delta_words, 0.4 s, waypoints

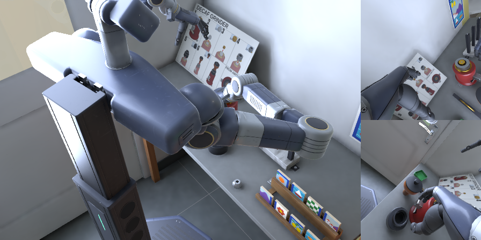R 55 1051 1030, 0 100 0, -62 0 78, 63, tips 15 8 124, 24 86 126, 6 86 125, -10 40 66, -21 39 59. L -29 887 1280, 0 100 0, -97 0 -26, 96, tips 15 12 123, 21 -106 124, 4 -106 125, -13 -107 122, -28 -104 102. Base. Camera 1981, -6 72 69, 100 8 0

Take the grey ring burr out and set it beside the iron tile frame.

R right 20 up 50 away 70 cw 16 open 1t500500500i500500500m500500500r500501499l500500499 L down 1 away 1 B500501500
